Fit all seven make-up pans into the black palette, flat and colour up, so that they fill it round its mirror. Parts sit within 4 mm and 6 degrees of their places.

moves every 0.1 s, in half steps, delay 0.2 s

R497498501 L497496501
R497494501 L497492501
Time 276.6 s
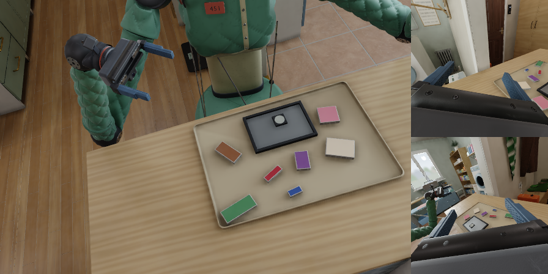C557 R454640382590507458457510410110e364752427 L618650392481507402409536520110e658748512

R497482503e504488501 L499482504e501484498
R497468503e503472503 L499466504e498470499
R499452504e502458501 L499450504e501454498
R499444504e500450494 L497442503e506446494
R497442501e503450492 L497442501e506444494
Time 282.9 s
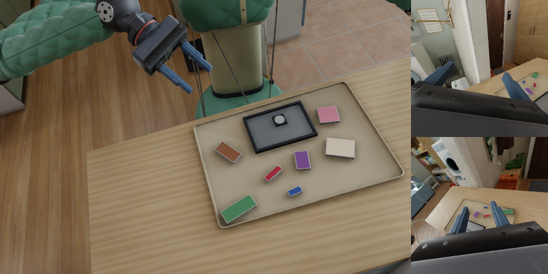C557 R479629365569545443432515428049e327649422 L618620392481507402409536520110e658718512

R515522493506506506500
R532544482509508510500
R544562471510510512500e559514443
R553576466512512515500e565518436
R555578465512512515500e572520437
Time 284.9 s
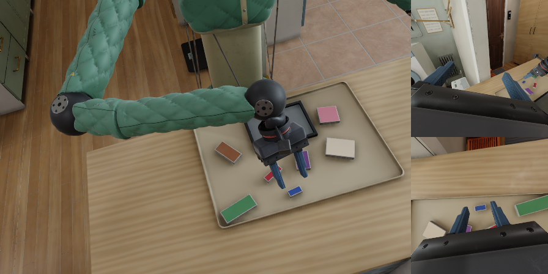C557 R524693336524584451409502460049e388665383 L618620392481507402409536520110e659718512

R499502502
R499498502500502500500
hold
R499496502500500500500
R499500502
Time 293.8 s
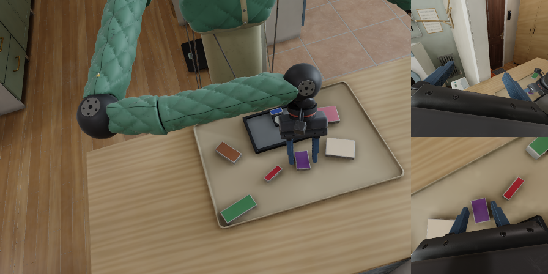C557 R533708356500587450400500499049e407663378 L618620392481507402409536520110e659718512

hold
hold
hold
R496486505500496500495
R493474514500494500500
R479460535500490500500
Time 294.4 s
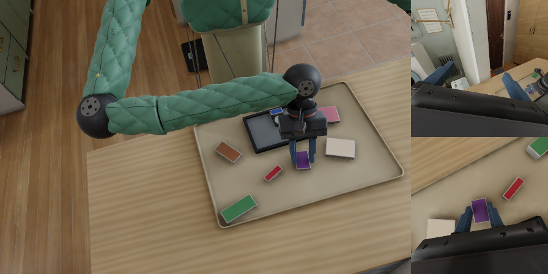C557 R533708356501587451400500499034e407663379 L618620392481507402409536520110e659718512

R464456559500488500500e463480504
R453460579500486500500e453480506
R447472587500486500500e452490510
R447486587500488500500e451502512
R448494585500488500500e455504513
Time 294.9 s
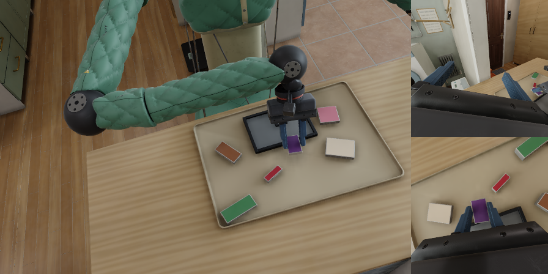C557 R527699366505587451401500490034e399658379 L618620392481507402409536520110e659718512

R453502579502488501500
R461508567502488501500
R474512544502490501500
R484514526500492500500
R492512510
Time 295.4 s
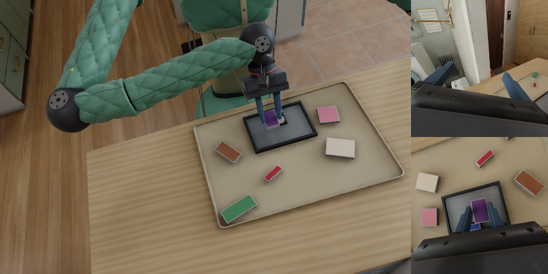C557 R515698386511587452402500479034e387659383 L618620392481507402409536520110e659718512

R496512505
R499506502
hold
hold
hold
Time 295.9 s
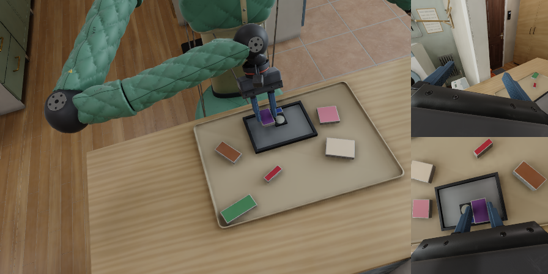C557 R513702389512587452403500476034e385661384 L618620392481507402409536520110e659718512

R497500501
R497504501
R497510501
R499514502
R501514504
R501510504
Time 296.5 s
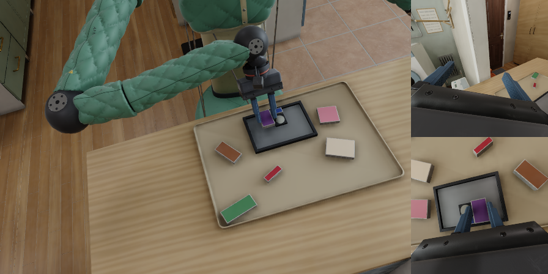C557 R513703389512587452403500476034e385662384 L618620392481507402409536520110e659718512

R501504504
R499502504
R499500504
hold
hold
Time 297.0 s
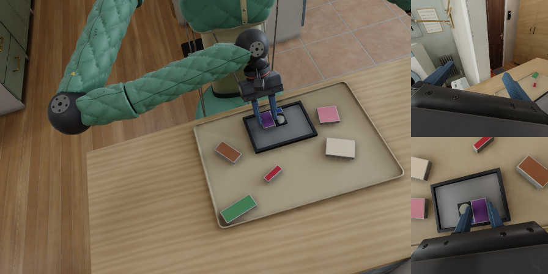C557 R514706390512587452403500476034e385664384 L618620392481507402409536520110e659718512

R499500502499500502510
R499500502499500502506
hold
R497498501
R497490501
R497480503
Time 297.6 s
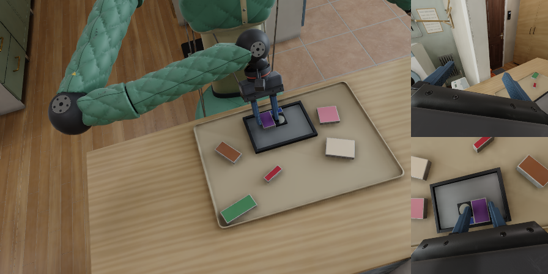C557 R514706390512587452403499476040e386664384 L618620392481507402409536520110e659718512

R499470497500496500500e499478496
R499464485500490500500
R498464459500484500500
R497468431501480498500
R498474412501476498510
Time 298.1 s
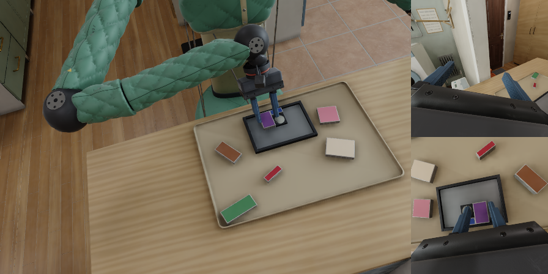C557 R514701387514587452404499471040e385660384 L618620392481507402409536520110e659718512

R496480405500474500500e466478511
R497488403498474499519e473478509
R497496401498474499500
R498504410499476497508
R497508425499476497500
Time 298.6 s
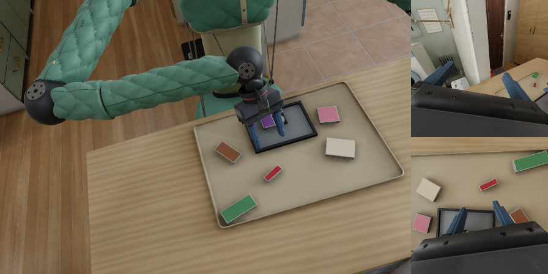C557 R514696364524587457412500452059e376654386 L618620392481507402409536520110e659718512

R497512444499478497500
R499514468498482499500
R500510489500490500500
R499504497
hold
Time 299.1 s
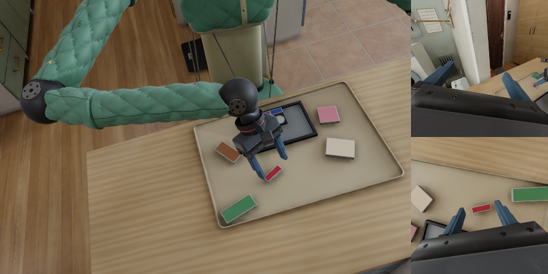C557 R514700349532587462423500436067e372655388 L618620392481507402409536520110e659718512

hold
hold
R500516500
R503536499e511518498
R502540501
R499526502
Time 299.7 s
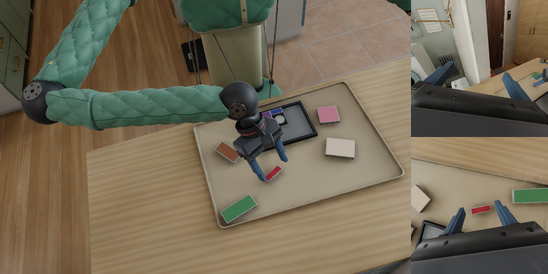C557 R514702348532587462423500436067e372656388 L618620392481507402409536520110e659718512

R497510501
hold
hold
R499498502500500500482
hold
hold
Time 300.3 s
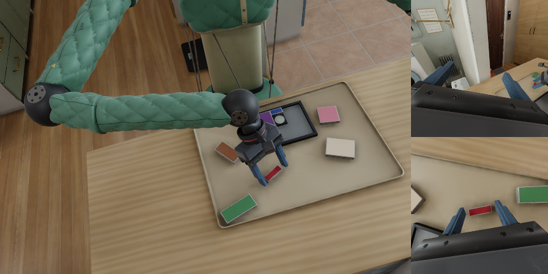C557 R514708348532587462423500436067e372658389 L618620392481507402409536520110e658718512

R497498503
hold
hold
R497498501500500500495
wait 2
R499488504498506499500
R498476510498514499500
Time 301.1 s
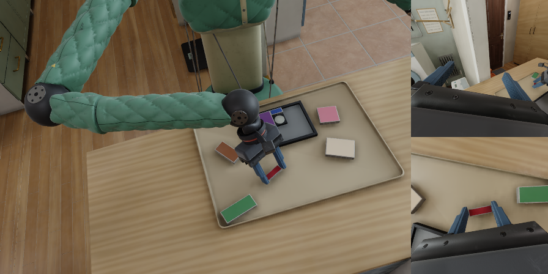C557 R514708348532587462423500436052e372658389 L618620392481507402409536520110e658718512

R503460533500520500500
R505454557500522500500
R507460575500524500500e531488486
R507470586500526500500e538492484
R509482588500526500500e542502483
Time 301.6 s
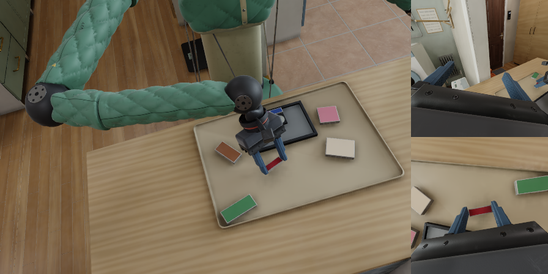C557 R515702354527587458416500446052e374657387 L618620392481507402409536520110e658718512

R509494588502526501500e548512483
R508502579502526501500
R507506564500524500500
R501510543500518500500
R499512525500514500500
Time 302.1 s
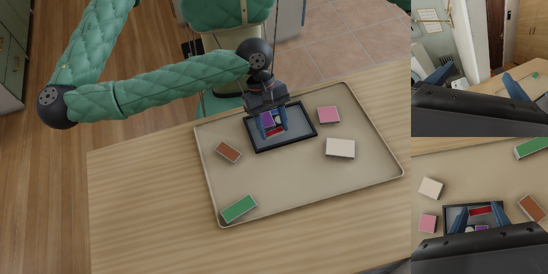C557 R517698375517587453406500466052e383657384 L618620392481507402409536520110e659718512

R498514510
R499512504
R497506501
hold
hold
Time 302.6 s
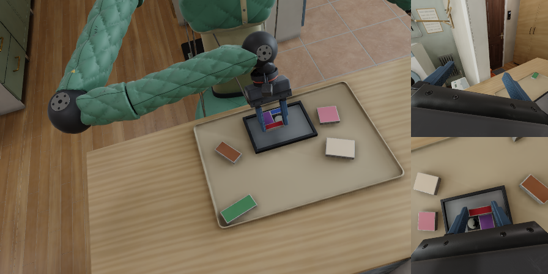C557 R518702381512587452403500476052e388661383 L618620392481507402409536520110e659718512

hold
R499500502
R499504502
R499510502
R499514502
R499514504
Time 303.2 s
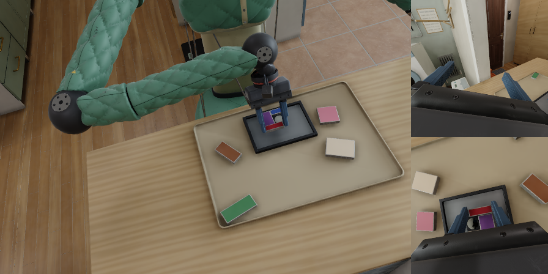C557 R518703381512587452403500476052e388662383 L618620392481507402409536520110e659718512

R498510506
R496506505
R497502503
R497500503
hold
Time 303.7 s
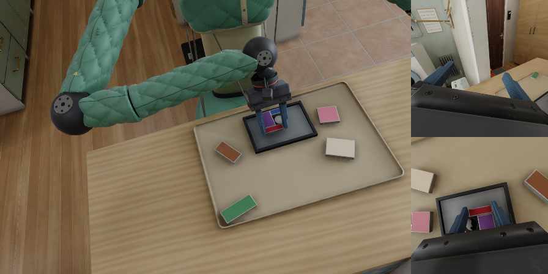C557 R518706381512587452403500476052e388664383 L618620392481507402409536520110e659718512

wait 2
R499498502502502501510
R499498502502502501506
R499498502500500500500
hold
R497492503
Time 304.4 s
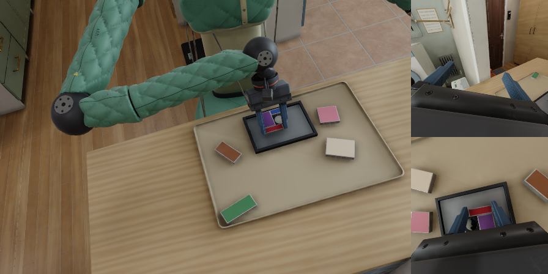C557 R518706381512587452403500477052e388664383 L618620392481507402409536520110e659718512

R497482503
R496474501500506500500e506484494
R490470498500514500500
R477470492500524500500
R460470486500532500500
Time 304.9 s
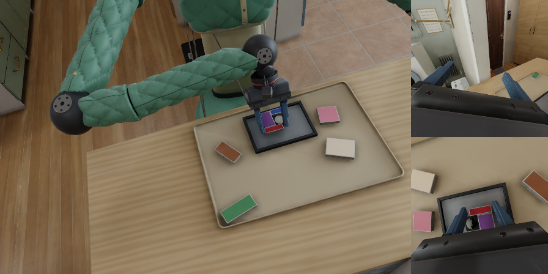C557 R517704381511587452403500478058e388662383 L618620392481507402409536520110e659718512

R447474481500536500507e484482503
R444480480502538501500e477460500
R440486478502540501513e477446500
R440490478500540500500e474440501
R440494478500538500506e471446504
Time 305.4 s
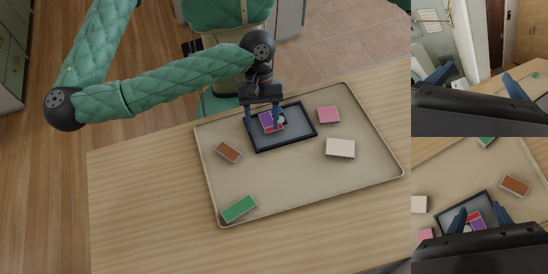C557 R508698377498587451400500504065e386657383 L618620392481507402409536520110e659718512

R440496478503538499500e476446506
R439498480503538499507e474446508
R441500481500538500500e476446506
R445504482500538500500e485452507
R452510485502538501500e492458504
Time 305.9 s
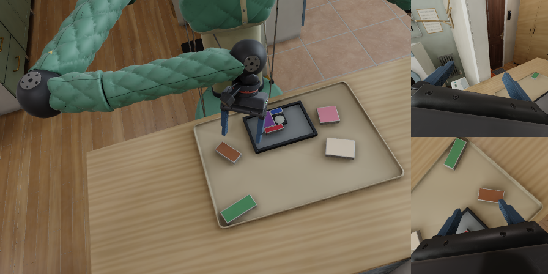C557 R493697371482588456408500538084e378642384 L618620392481507402409536520110e659718512

R465510490502532501500e500466500
R479510494500524500500e505474498
R490504498500516500500e512480496
hold
hold
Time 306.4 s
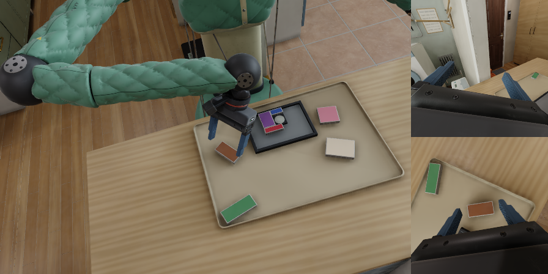C557 R483699367470588463422500562084e375631386 L618620392481507402409536520110e659718512

hold
hold
R502518501501500498500
R504536499
R502538501
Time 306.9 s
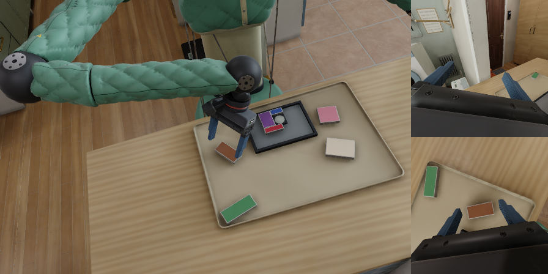C557 R482700367468588465425500566084e376629385 L618620392481507402409536520110e659718512

R499526502
R497510501
hold
hold
R499498502498500499483
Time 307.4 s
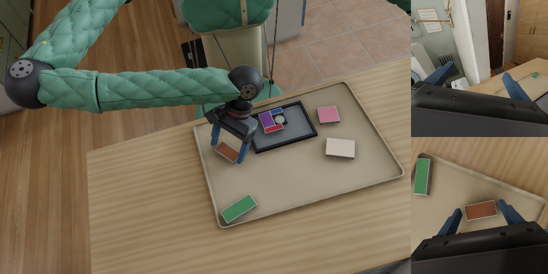C557 R483707367469588465425500566084e376634385 L618620392481507402409536520110e659718512

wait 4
R497498501500500500495
hold
hold
R499496502501490498500
R499492502501478498500
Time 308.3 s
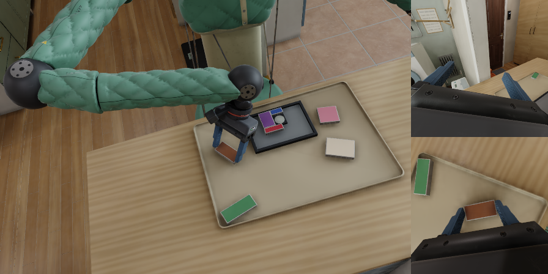C557 R483708367469588464425500566070e376634385 L618620392481507402409536520110e659718512

R501486503500468500500
R503482503500462500500e485478507
R505480504500458500500
R507480505498458499500
R510484508498458499500
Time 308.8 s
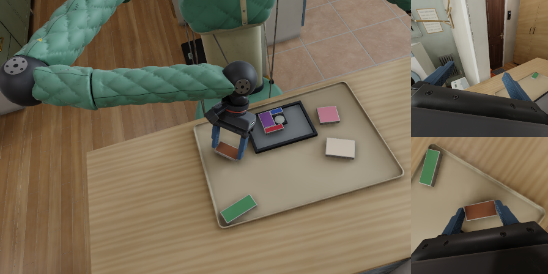C557 R484706367477588460413500550070e373632386 L618620392481507402409536520110e659718512

R512482509500458500500
R511484510500458500500
R512486513501458498500e481488512
R512486513501458498500
R513486511500458500500
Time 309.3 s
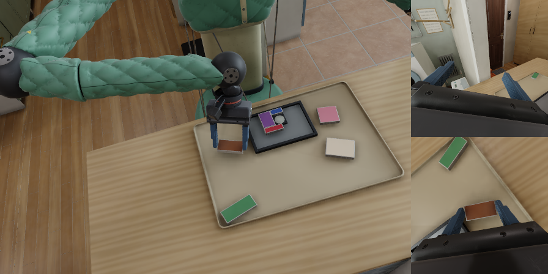C557 R487702368493588454401500515070e367628389 L618620392481507402409536520110e658718513

R514488514500458500500
R516490514498458499500e481494510
R514490514499458497500e483494513
R514492516501460498500e483496511
R515492516500458500500e484498509
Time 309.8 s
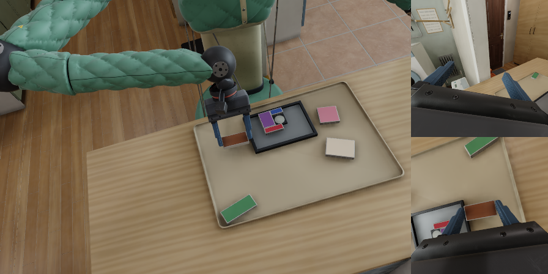C557 R490700371509588454402500481070e361625393 L618620392481507402409536520110e658718512

R515494516500458500500e487498508
R514496516500460500500e487498508
R515492516500458500500e489496507
R515494518500458500500e492496505
R515494518501460498500e492496505
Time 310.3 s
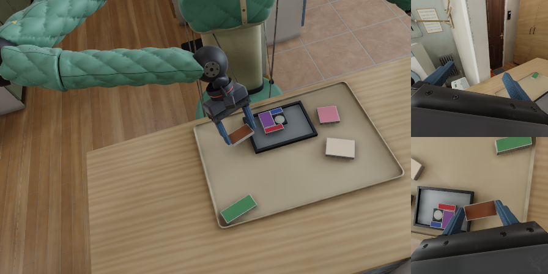C557 R495698375527588461417500444070e357623396 L618620392481507402409536520110e659718512

R513496517501460498500
R515496516500458500500
R514496516500458500500
R515498518500458500500e501496498
R513498517501458498500e503496499
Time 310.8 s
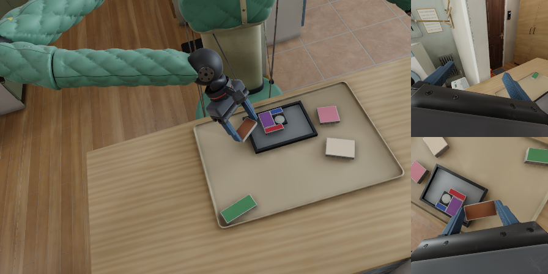C557 R499698379538588472440500420070e355622397 L618620392481507402409536520110e658718512

R513500517500458500500e508498495
R513500517500458500500e509504493
R512500519500460500500e512506491
R513502517500458500500e512510490
R511504517500458500500e515514488
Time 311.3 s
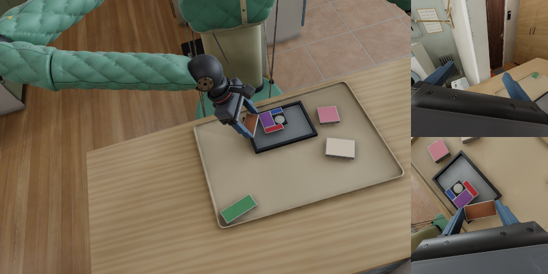C557 R503698382545588488473500404070e355621397 L618620392481507402409536520110e658718512

R510506514501458498500e515518488
R506508513501460498500
R501506509498468499500
R498502506498478499500
R499504504500488500500
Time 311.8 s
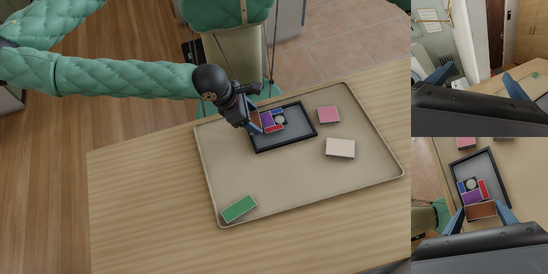C557 R506700386547588505510501401070e358623395 L618620392481507402409536520110e658718512

R499508502
R499508502
R497502501
hold
hold
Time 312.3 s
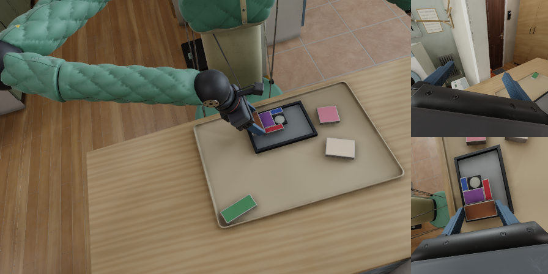C557 R506702387546588512524501403070e359626394 L618620392481507402409536520110e658718512

R497500503
R497504501497502501500
R499510502
R503514503498500499500
R501514504
R498510506
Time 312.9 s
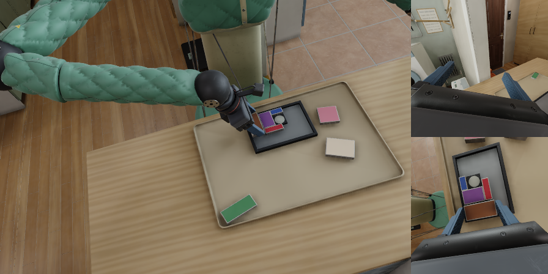C557 R506703387545588511523500403070e359626394 L618620392481507402409536520110e658718512

R496506505
R497504503
hold
hold
R499500504500500500510
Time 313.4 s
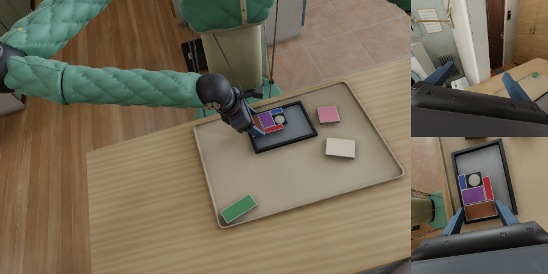C557 R506706387546588511523500403070e359628394 L618620392481507402409536520110e658718512

R499500504500500500506
hold
R497498501
R497496501
R497488501
R497476501500502500500e507486498
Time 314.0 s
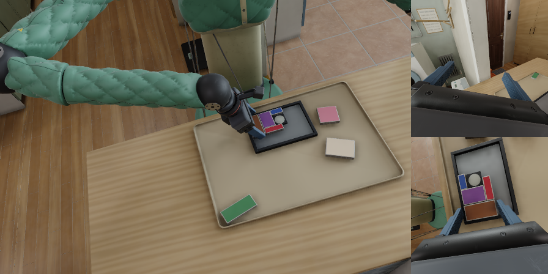C557 R506707388546588511523500403076e359628394 L618620392481507402409536520110e658718512

R496470492500510500500
R494468481498520499500
R487472459498530499500
R483472441499536497505
R479476429501540498500e488486509
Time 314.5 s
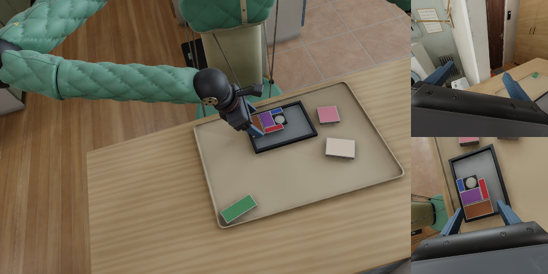C557 R506701385547588506514499401076e358624395 L618620392481507402409536520110e658718512

R480480427499540497510e494484506
R480484427498540499500
R479488429498540499505
R478490426499540497500
R476492425499540497504e508498496
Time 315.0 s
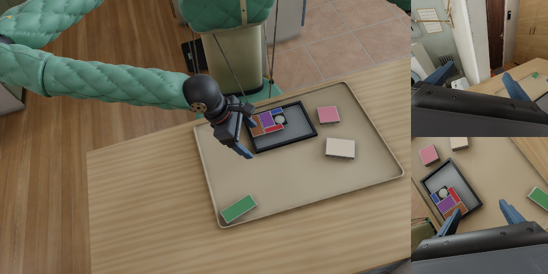C557 R501696366547588489479499402091e355620397 L618620392481507402409536520110e659718512

R476494425499540497500e513494494
R478494426498540499505
R478496426498540499500
R477498428498538499503
R475504427499540497500
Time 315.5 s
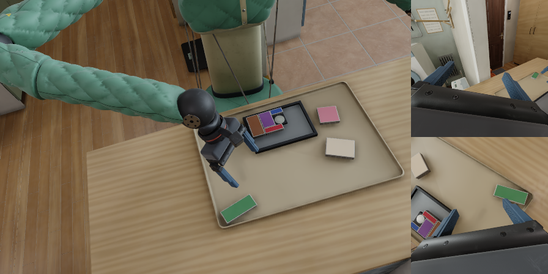C557 R496695347541587473447499415100e355619398 L618620392481507402409536520110e659718512

R476508430499540497500e525506484
R480510438499540497500
R484512450498538499500
R487516470500532500500
R492512487500522500500
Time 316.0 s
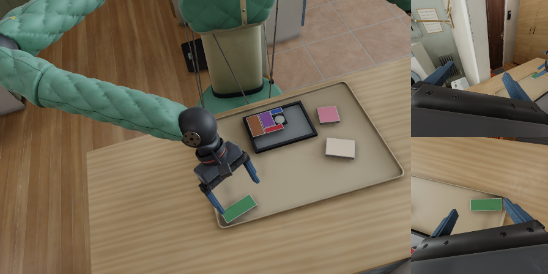C557 R491697330532586461423500436103e358620395 L618620392481507402409536520110e659718512

hold
R497500501498504499500
hold
hold
R500518500
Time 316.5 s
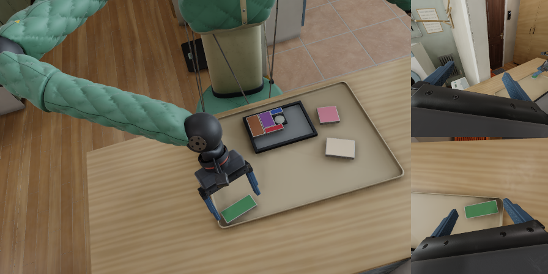C557 R490700325526586456413500450103e361622394 L618620392481507402409536520110e659718512

R503536499501502503500
R502538501
R500522500500500500500e512512491
hold
R497500503
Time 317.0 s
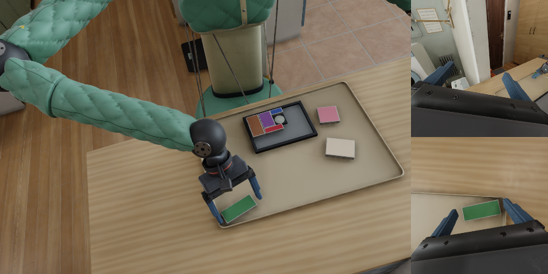C557 R490706325524587456413499451103e363625392 L618620392481507402409536520110e659718512

hold
R499498502500500500482
hold
R497498501
R497498501
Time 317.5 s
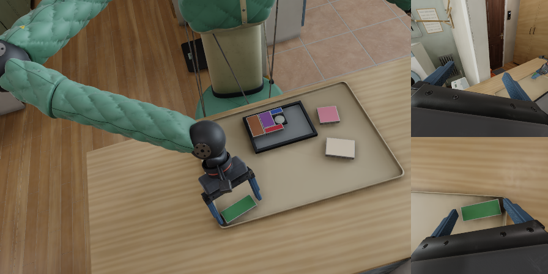C557 R490707325525586456413500451103e363625392 L618620392481507402409536520110e658718512

hold
hold
R499498502500500500495
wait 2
R497486501
R499474504
R503462514500504500500
R511460527500506500500
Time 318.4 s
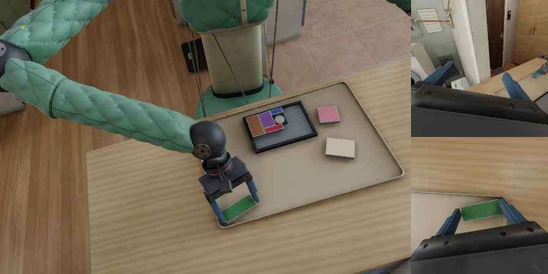C557 R490707325525586456413500451088e363625392 L618620392481507402409536520110e658718512

R526460552498510499500e518482492
R537466575498512499500e526480488
R545474588500514500500e538484482
R549484594502512501500e544492478
R550490597500512500500e549496475
